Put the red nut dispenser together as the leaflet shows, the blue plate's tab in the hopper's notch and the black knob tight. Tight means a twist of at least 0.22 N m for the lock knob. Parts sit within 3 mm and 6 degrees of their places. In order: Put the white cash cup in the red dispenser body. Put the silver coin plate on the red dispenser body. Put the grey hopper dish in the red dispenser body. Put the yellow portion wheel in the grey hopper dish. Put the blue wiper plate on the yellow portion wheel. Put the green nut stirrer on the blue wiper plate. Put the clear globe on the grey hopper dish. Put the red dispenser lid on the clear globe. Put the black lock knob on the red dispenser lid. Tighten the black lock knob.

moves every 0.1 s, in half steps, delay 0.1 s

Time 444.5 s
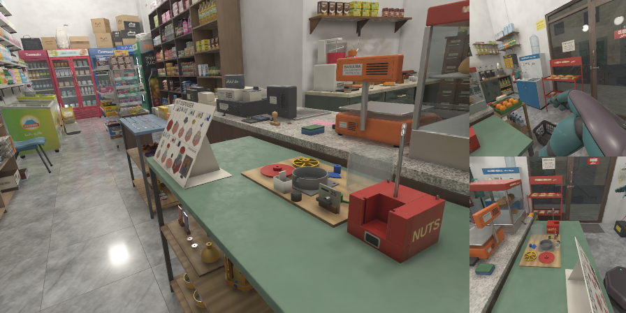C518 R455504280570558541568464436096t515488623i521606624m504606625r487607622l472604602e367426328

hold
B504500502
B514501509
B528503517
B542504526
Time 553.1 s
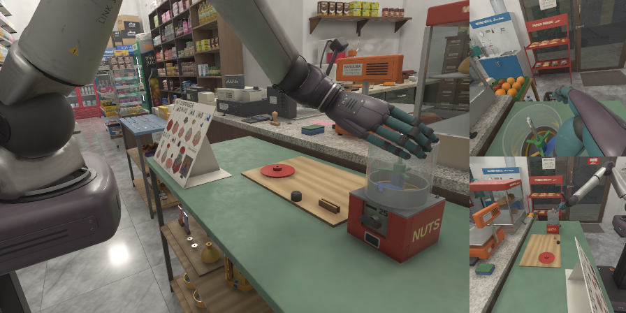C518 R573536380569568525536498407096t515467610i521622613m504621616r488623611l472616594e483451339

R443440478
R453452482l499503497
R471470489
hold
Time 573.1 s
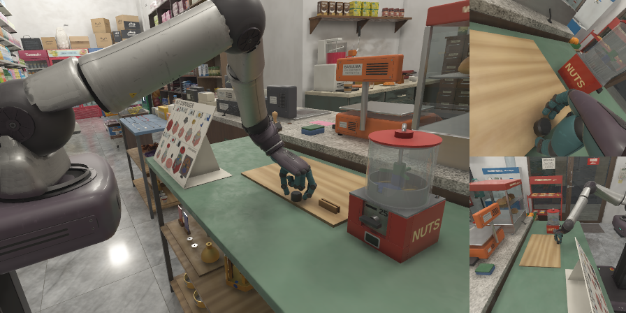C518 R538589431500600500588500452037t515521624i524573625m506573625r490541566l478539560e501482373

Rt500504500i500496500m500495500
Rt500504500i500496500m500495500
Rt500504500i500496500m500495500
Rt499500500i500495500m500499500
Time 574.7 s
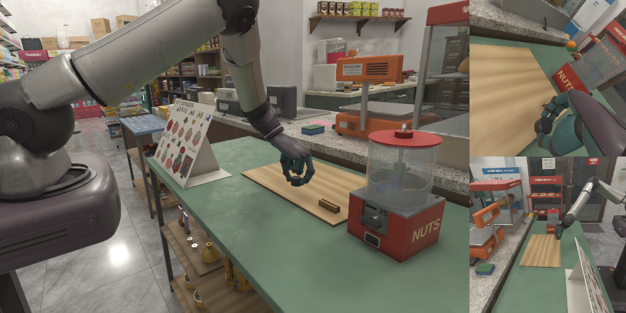C518 R538577431500600501588500452025t516527624i524567625m506566625r490540559l479540553e498475370

hold
Rt500516495r499501499l500501499
hold
R505486494500496500500
R514468483500488500500
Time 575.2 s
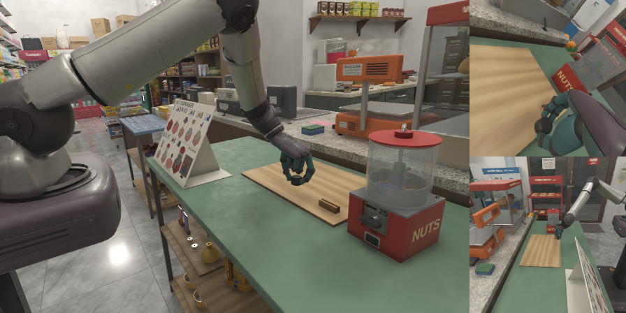C518 R538577431500600500588500452025t516527624i524567625m506566625r490542557l479541552e498474370

R528440466500478500500
R541414451500468500500
R550396443500462500500
R554386438500458500500e466438397
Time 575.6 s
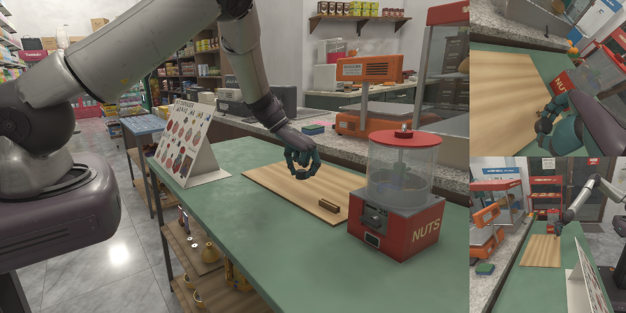C518 R542570427500600500592500461025t515527624i524567625m506566625r490542556l478541551e497469364

R556384435500456500500
R556384435500456500500
R556384435500456500500
R556382435501456498500
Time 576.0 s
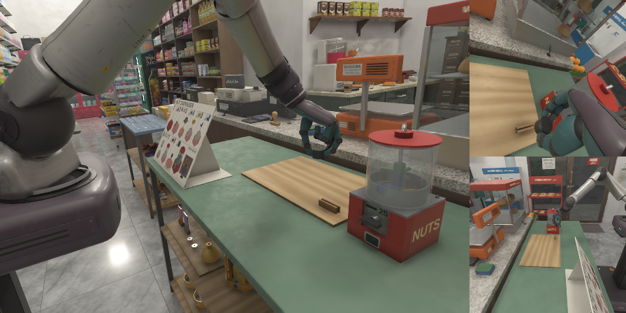C518 R551551417500600500599500484025t515527624i524567625m506566625r490542556l478541551e491459347

R558384433501458498500
R559386432501458498500
R566398427500462500500
R574418416500468500500
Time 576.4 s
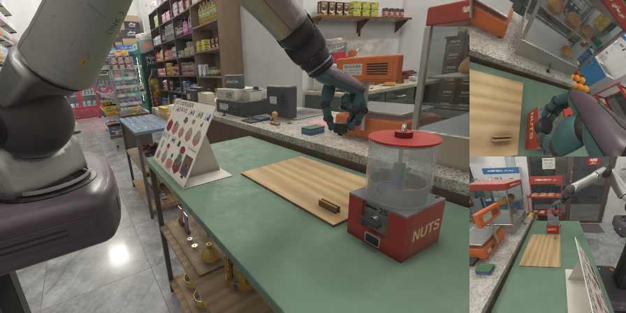C518 R560533407500600500600500507025t515527624i524567625m506566625r490542556l478541551e484454332

R582446407500476500500
R586474402
R577498413
R559514432
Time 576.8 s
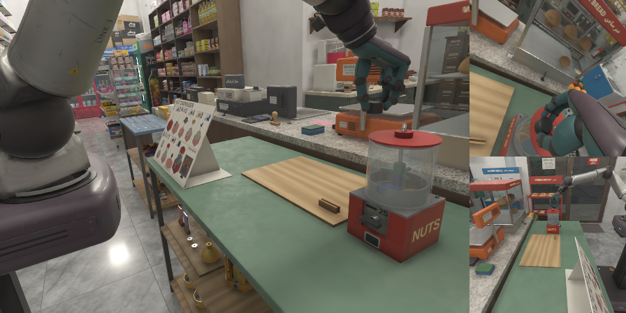C518 R573522393500600500597500523025t515527624i524567625m506566625r490542556l478541551e484459322

R536518460
R518512478
hold
hold
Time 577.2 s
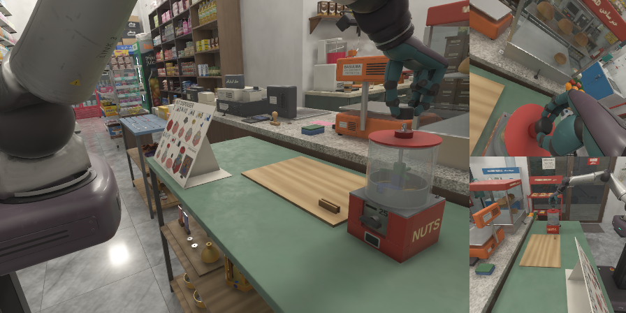C518 R581525384500600500597500523025t515527624i524567625m506566625r490542556l478541551e487464318

hold
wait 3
R496498502
hold
hold
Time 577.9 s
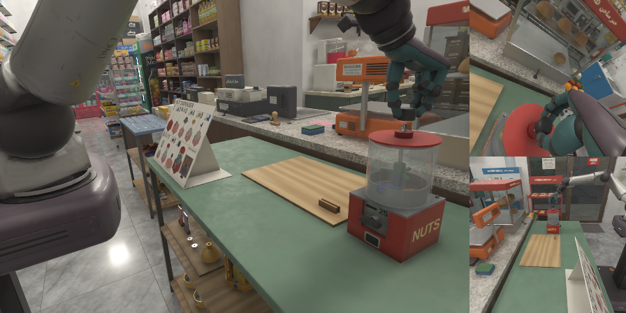C518 R582525384500600500597500523025t515527624i524567625m506566625r490542556l478541551e487464318

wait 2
R497502500
R497506500
R497510500
R497512500
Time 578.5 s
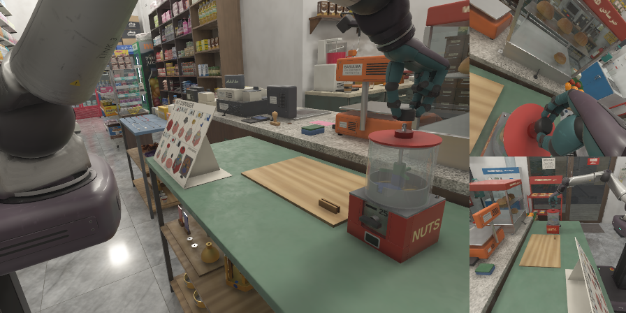C518 R581525384500600500597500523025t515527624i524567625m506566625r490542556l478541551e487464318

R497512500
R497512500
R497512500
R497512500
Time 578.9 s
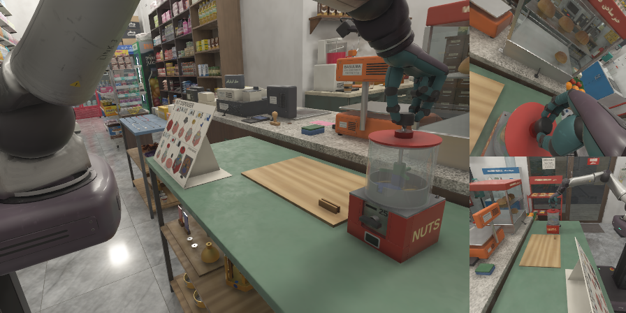C518 R581527384500600500597500523025t515527624i524567625m506566625r490542556l478541551e487465318

R497512500
R497512500
R497510500
hold
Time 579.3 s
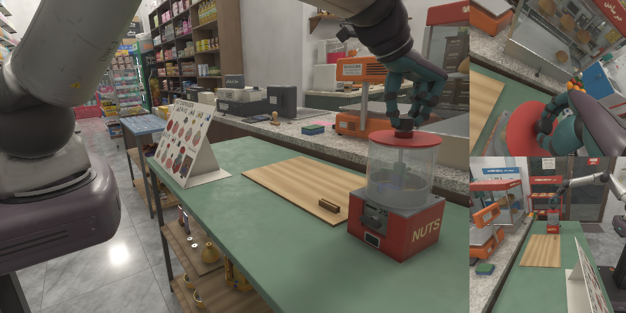C518 R581529384500600500597500523025t515526624i524566625m506566625r490542556l478541551e488466318

R497498500
hold
hold
hold
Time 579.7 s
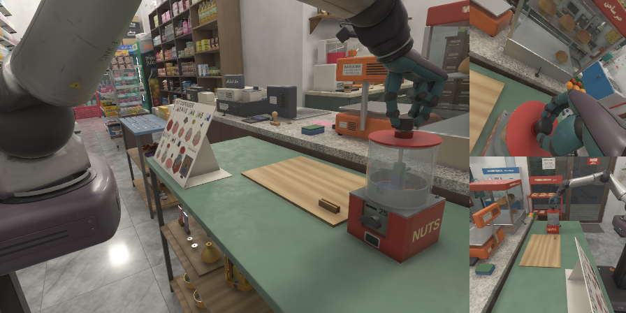C518 R581529384500600500597500523025t515526624i524566625m506566625r490542556l478541551e488466318

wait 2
R497498500500502500500
R497498500500510500500
R497500500500544500500
R497500500500584500500
R499500502498618499500
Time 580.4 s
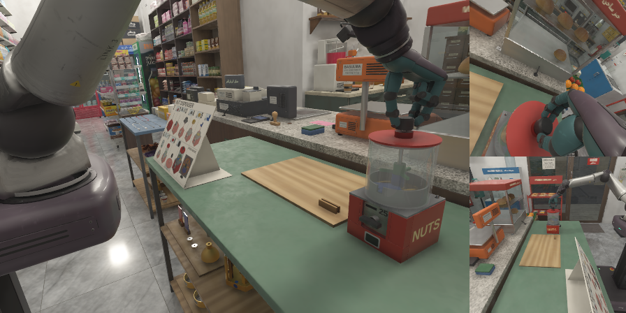C518 R581529384500600501599500517025t515526624i524566625m506566625r490542556l478541551e487464320

R499498502498638499500
R500498500498646499500
R498498499498648499500
R498498499497642500500
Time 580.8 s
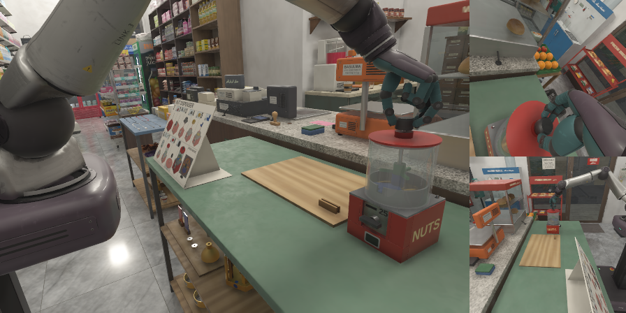C518 R581530384500600501587501450025t514526624i524566625m506566625r490542556l478541551e490459339

R497498500497636500500t504517496i498493498r500501499l500501499
R497498500497612500500t502509498i499496499m500496499l500501500
R494498501497570500500t500501500i500499500m500499500r500499500l500500501
Rt500498500i501502500m500502500r500499501l500499501
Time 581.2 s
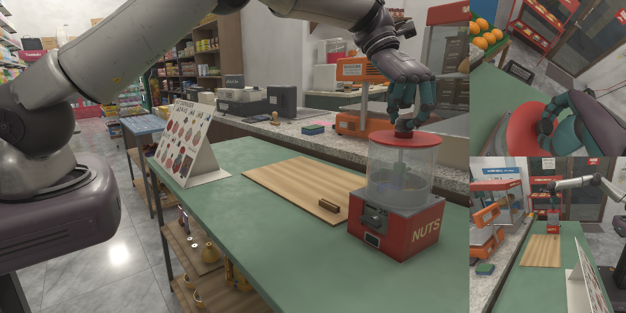C518 R582529384500600500528500404025t513526624i523565625m506566625r490543556l478542551e498471359

R496500499500504500500t501497500i500503500m500502500
R497500500500476500500t501498500
R498500499500434500500
R497498497500398500500
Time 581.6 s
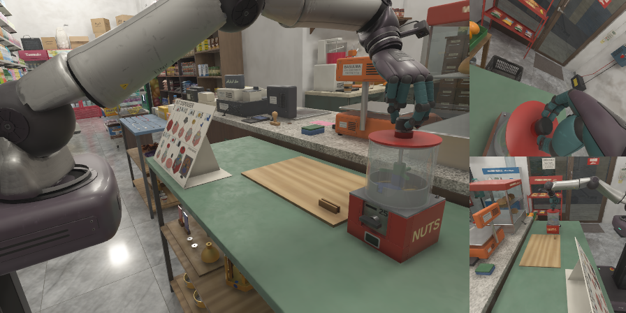C518 R582530384500600500518500402031t513523624i524569625m506569625r490541557l478541552e499474362

R495498496500370500500
R494498498500358500500i500501500m500502500r500500502l501500502
R494498501502352501500t501500500r500498503l501498503
R496498502502352501500
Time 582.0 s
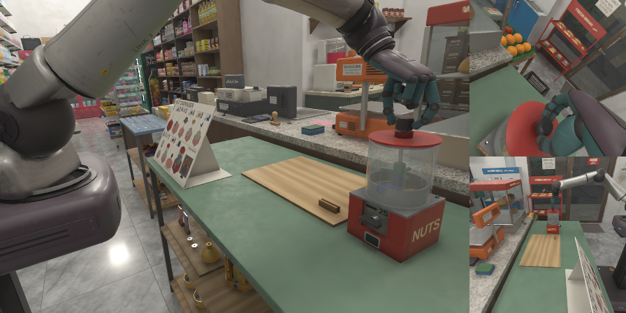C518 R582530384500600500573500431032t513523624i523569625m506569625r490541557l478541552e492461345

R496498502503354500500i500501500r500498503l501498503e481532354
R497496500503366497500t501504501i500497501m500496500r500500506l501500505e503580352
R500494497504408495500t501504500i500499500m500497499
R501492496504460495500t501510498i500496499m500495498r500501501l500501501
